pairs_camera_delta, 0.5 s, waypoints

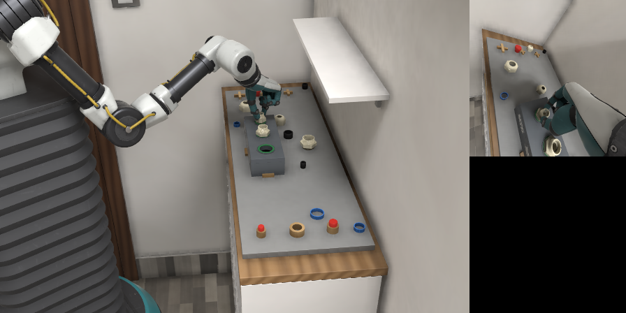R 69 -118 1476, 3 84 54, 68 -42 60, 5, tips 13 33 124, 16 62 125, 6 44 71, -10 40 63, -21 39 57. Base. Camera 796, -3 -84 -54

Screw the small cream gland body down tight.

position x=+0 y=-1 z=+0 rotation rx=+2.4 ry=+56.7 rz=+36.5 grip=-5 thumb thumb_x=+4 thumb_y=+15 thumb_z=-5 index index_x=+2 index_y=-16 index_z=-6 middle middle_x=+0 middle_y=+0 middle_z=-5 ring ring_x=+0 ring_y=+1 ring_z=-5 little little_x=+0 little_y=+1 little_z=-3 | base forward=+0 left=+0 turn_left=+0.0
